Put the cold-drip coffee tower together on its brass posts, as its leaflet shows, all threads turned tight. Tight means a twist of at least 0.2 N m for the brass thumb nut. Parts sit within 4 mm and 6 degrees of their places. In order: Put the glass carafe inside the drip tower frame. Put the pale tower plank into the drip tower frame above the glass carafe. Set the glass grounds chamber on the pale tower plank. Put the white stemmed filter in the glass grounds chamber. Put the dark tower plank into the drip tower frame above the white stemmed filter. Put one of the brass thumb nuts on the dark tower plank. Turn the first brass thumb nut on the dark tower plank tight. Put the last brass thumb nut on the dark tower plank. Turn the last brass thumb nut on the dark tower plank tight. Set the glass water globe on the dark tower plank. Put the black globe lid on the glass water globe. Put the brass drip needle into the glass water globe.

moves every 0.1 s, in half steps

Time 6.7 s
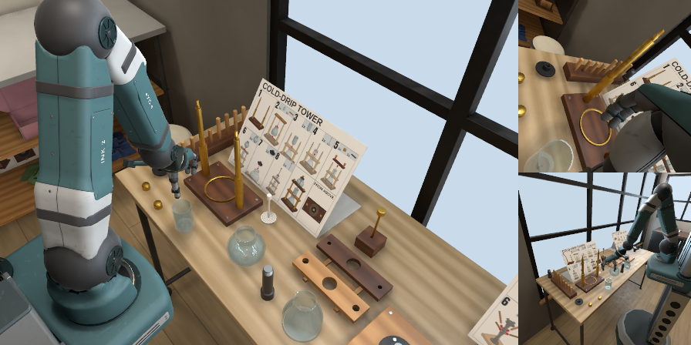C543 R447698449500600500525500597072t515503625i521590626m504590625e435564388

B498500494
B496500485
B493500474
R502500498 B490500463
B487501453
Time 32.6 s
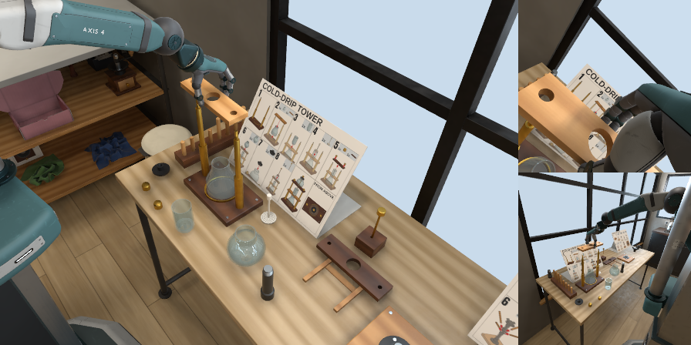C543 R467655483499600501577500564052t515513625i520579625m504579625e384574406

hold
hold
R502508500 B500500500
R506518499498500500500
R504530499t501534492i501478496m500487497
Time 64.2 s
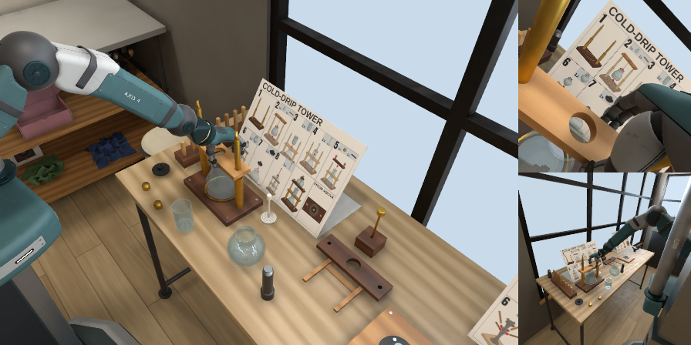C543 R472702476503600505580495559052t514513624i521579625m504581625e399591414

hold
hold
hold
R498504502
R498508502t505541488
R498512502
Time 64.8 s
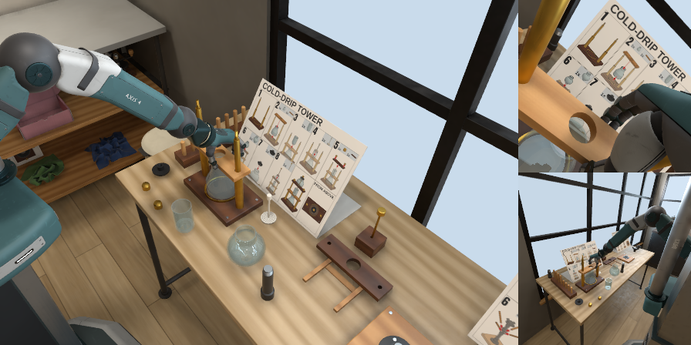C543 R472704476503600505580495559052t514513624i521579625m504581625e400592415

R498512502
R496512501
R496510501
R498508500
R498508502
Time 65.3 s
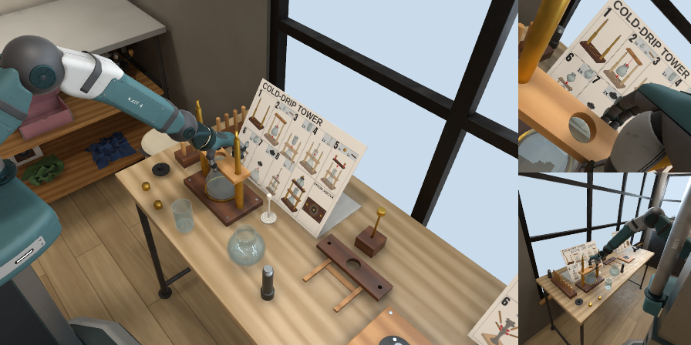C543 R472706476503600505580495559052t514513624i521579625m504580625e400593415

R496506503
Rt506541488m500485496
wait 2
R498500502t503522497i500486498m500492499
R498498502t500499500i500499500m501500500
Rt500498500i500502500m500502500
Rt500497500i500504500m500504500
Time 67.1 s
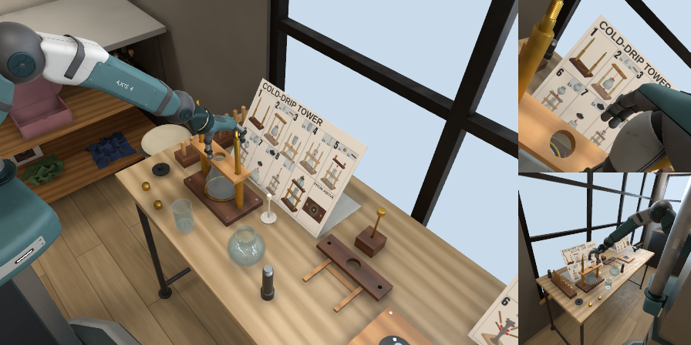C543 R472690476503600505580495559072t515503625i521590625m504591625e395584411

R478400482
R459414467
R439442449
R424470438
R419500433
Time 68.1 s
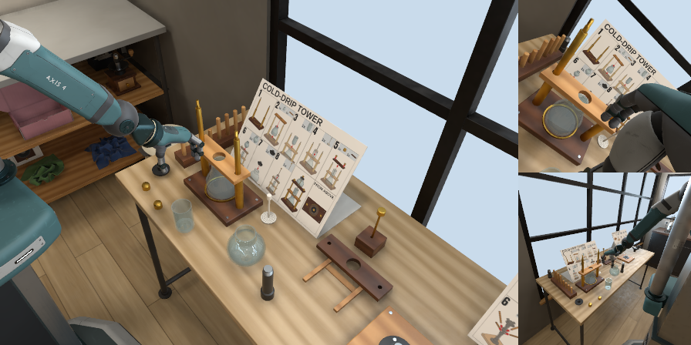C543 R445687453502600503581496559072t515503625i521590625m504591625e379567398

R487596478496500503500
R490584482496500503500
R493566483
R495550487
R496528493498500500500
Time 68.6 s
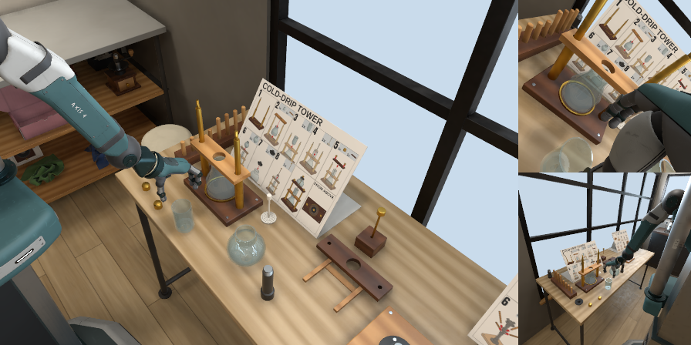C543 R443706448500600500581500558072t515503625i521590625m504591625e389576404

hold
hold
hold
R500516500
R500536500
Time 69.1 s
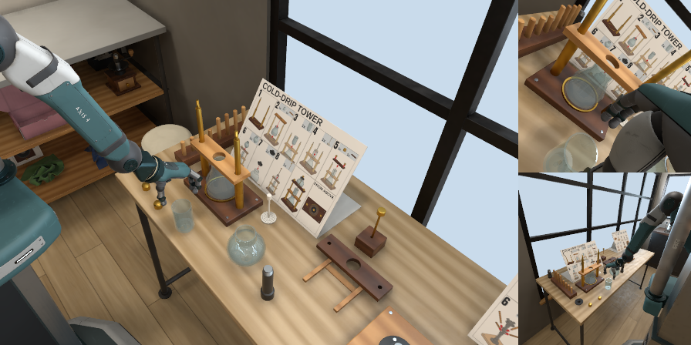C543 R443710448500600500581500559072t515503625i521590625m504591625e390577405

R500554500
R500558502
R500552502
R500540500
R500524498
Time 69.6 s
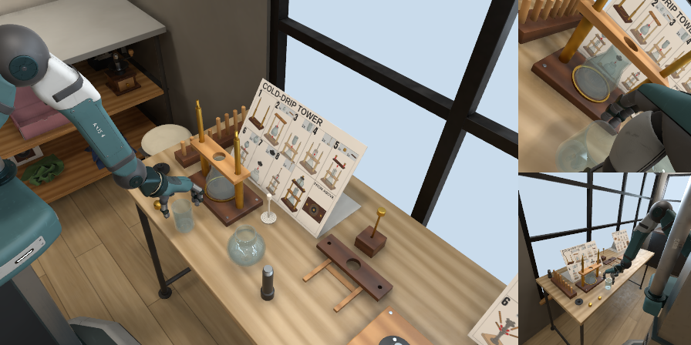C543 R443722448500600500581500559072t515503625i521590625m504591625e397586411

hold
hold
hold
Rt500504500i500495500m500495500
hold
Rt500504500i500495500m500495500
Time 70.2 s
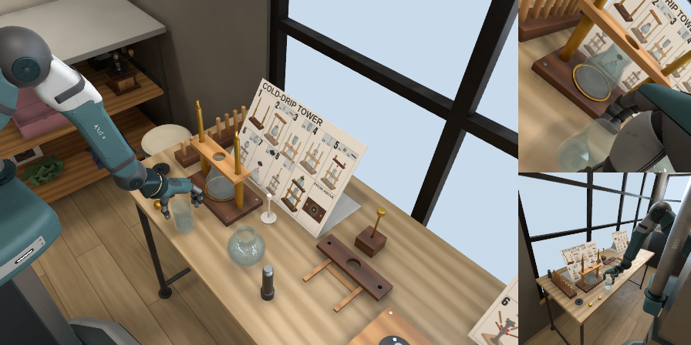C543 R443723448500600500581500559066t516506625i521587625m504587625e398587411

Rt500504500i500495500m500495500
Rt499504500i500495500m500495500
Rt499504500i500495500m500495500
Rt500504500i500495500m500495500
Rt500504500i500495500m500495500
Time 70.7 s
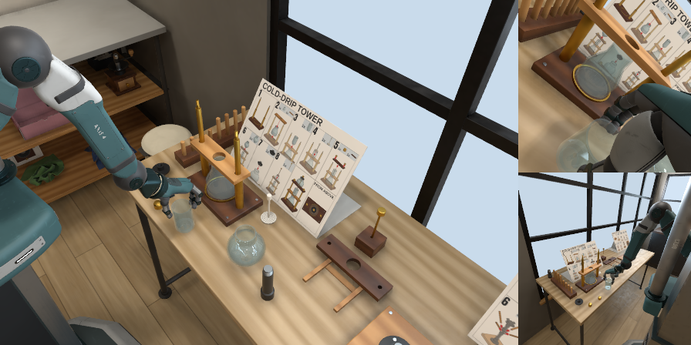C543 R443723448500600500581500559054t515511625i521580625m504580625e398587411

R498500500t500504500i500495500m500495500
Rt500502500i500499500m500499500
R498500500500500500500t501508499i500496499m500498499
Rt501515499i500492499m500497499
R500490500t501516498i500490499m500495499
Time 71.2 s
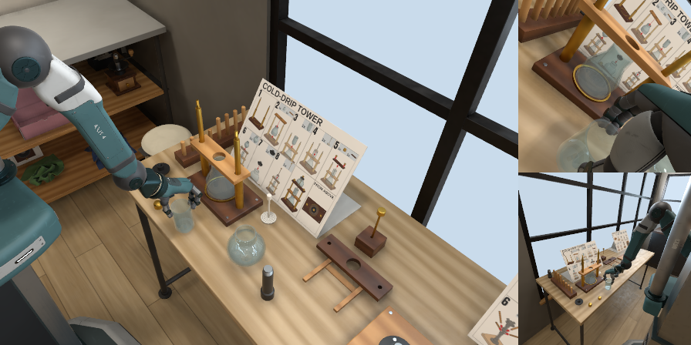C543 R443723448500600500581500559050t515513624i521578625m504578625e398587411

R500470500t501517498i500488499m500493499
R500446500
R500424498i499488498
R500408500
R500396500
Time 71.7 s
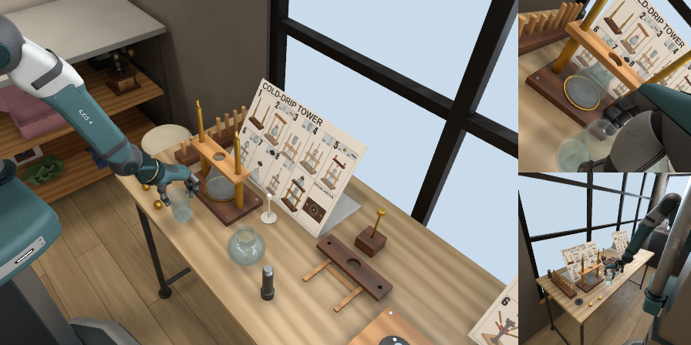C543 R443708448500600500581500559049t515513625i521577626m504577626e390577405

R500388502
R503384504
R511388512
R522394528500498500500
R537414550500496500500
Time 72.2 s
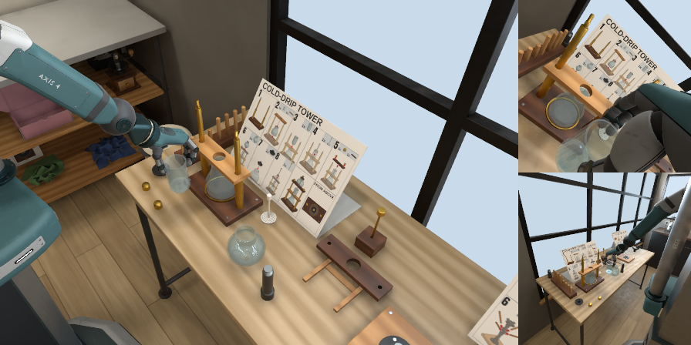C543 R445680451500600500581500559049t515513625i521577626m504577626e375564394

R551442571500494500500
R560474586500494500500
R565500591500494500500
R562516585500494500500
R554520577
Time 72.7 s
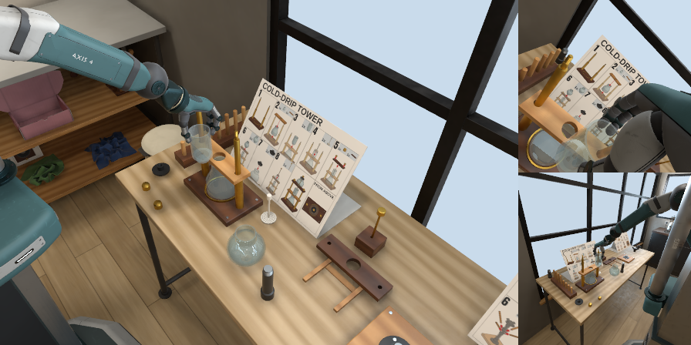C543 R460674471499600499578501563049t515513625i521577626m504577626e383572404

R544518565502496498500
R532512547
R522508530
R511504516t500517497
R505502507
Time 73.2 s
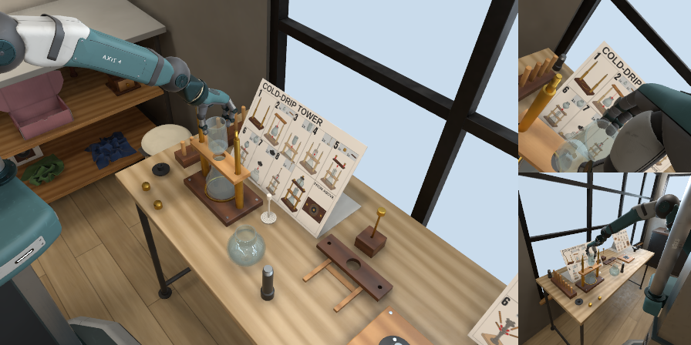C543 R468677482500600500576500565049t515513625i521577626m504577626e390580411

R500500502
hold
hold
R498508500500500500500
R496516501
R496524501
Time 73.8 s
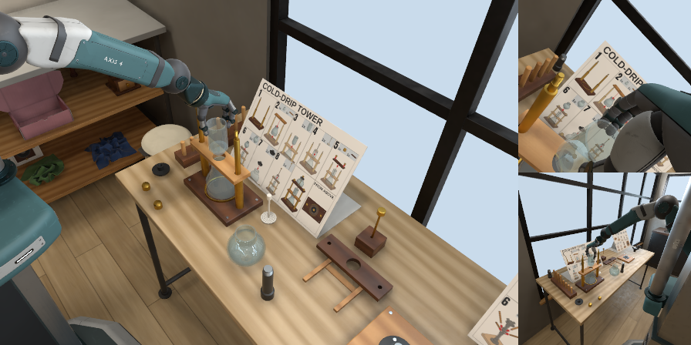C543 R468679482500600500576500565049t515513624i521577626m504577626e391581412

R498524500
R500520500
R500518500
R500518498
R500520498
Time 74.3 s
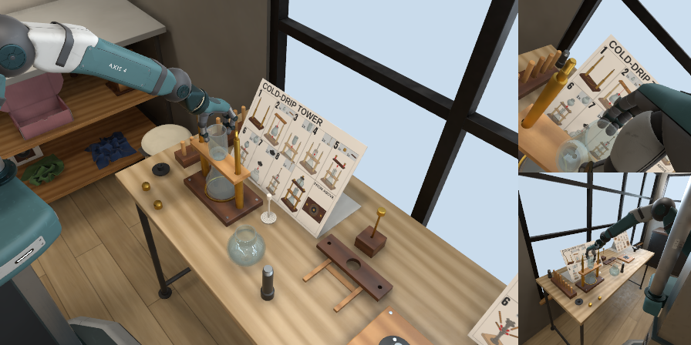C543 R467685483500600500576500565049t515513624i521577626m504577626e392583413

R500516500
R498512500
R498506500
hold
hold
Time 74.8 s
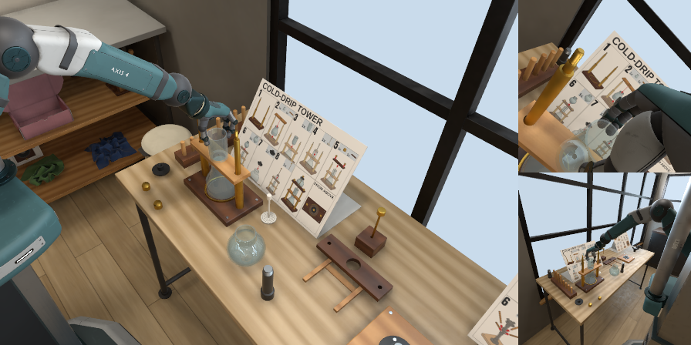C543 R467687483500600500576500565049t515513624i521577626m504577626e393584414

Rt500509499i500494499m500497499
R500498498t500499500i500499500m500499500
R500496498t500498500i500502500m500502500
Rt500496500i500504500m500504500
R500498500t500491500i500512500m500512500
Rt500490500i500513500m500512500
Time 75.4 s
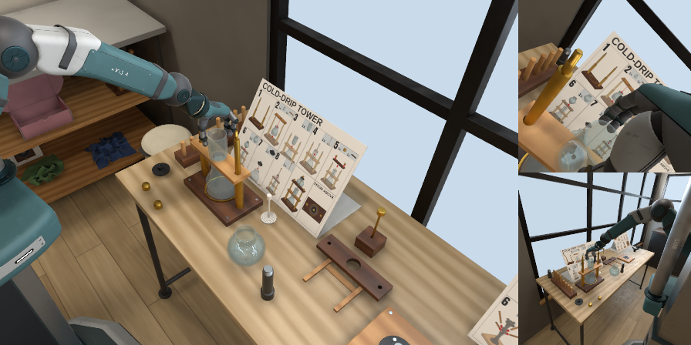C543 R467687483500600500576500565064t514506624i521585626m504585626e393584414

Rt501494500i500508500
Rt501499500
R500496500
R500482500
R500464498
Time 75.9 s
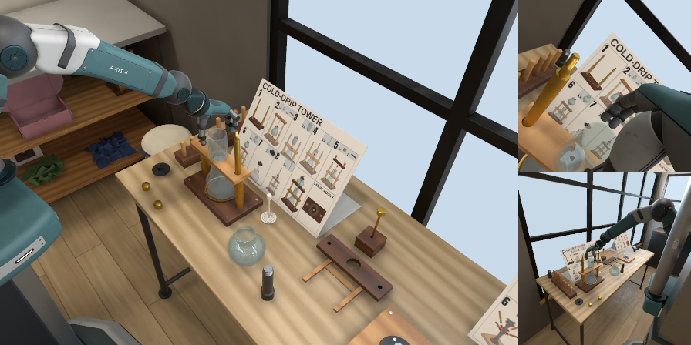C543 R467685483500600500576500565073t515503624i521590626m504591626e393584413

R495442497
R493428493
R483430485
R470442473
R455466460
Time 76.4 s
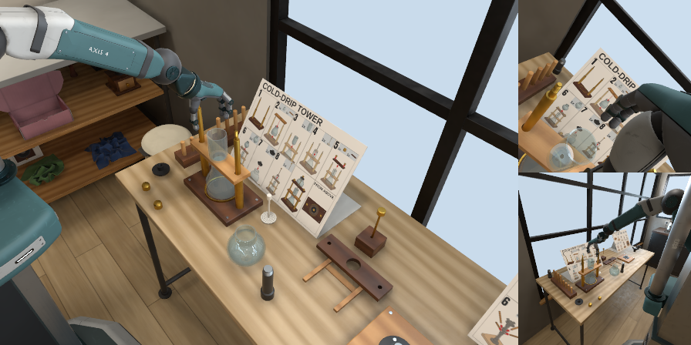C543 R463669479500600501576499565073t515503624i521590626m504591626e386575408

R445490450
R435518442
R432534438
R435540442
R443536448
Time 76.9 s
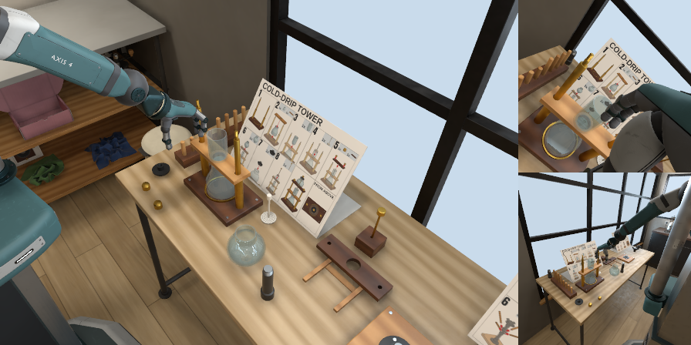C543 R447675464500600501576499565073t515503624i521590626m504591626e376566399

R453530458
R465522468
R480512484
hold
hold
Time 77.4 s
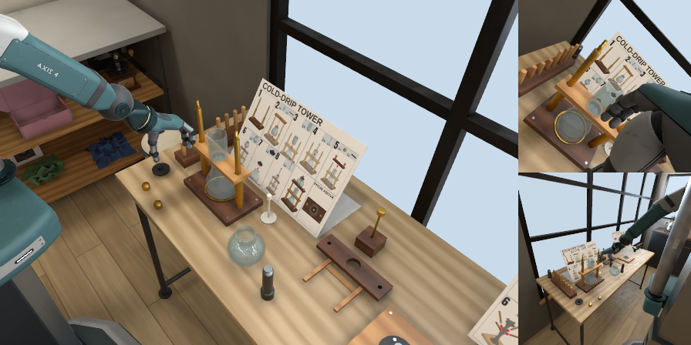C543 R441679459500600500576500565073t515503624i521590626m504591626e373564397

hold
B503500500
B511500503
B523500507
B535500512
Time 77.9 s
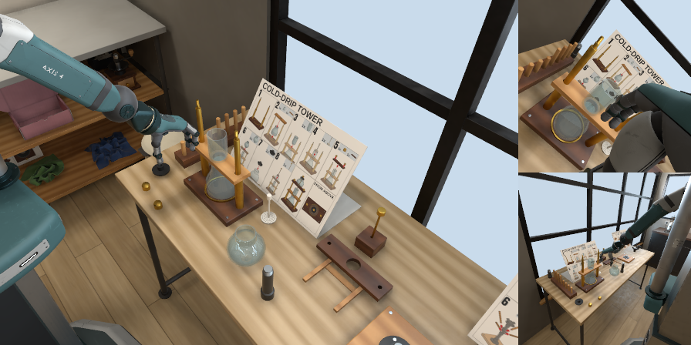C543 R443679457500600500576500565073t515503624i521590626m504591626e377565394

B546501516
B555501520
B562501521
R500500500 B567501522
B570502524
